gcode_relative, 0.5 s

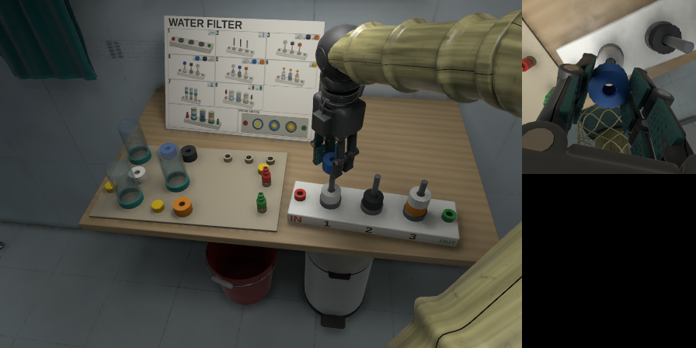R 737 -214 161, 0 0 -100, -53 -85 0, 39. Base. Camera 159 -322 722, 63 29 -72, 36 -93 -6

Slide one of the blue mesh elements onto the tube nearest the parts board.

G91 G1 X-0.6 Y-2.4 Z-57.0 A0.0 B0.0 C0.0 S36.2
